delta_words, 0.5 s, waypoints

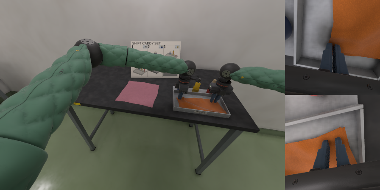R 459 489 537, 0 100 0, 98 0 -19, 13. L 250 489 573, 1 100 0, -19 0 -98, 4. Base. Camera 511, 0 63 77, 100 0 0

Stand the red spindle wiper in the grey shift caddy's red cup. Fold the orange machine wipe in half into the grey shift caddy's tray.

R right 1 up 27 tipaway 0 close 1 L left 4 up 38 tipaway 0 open 3 B500500500
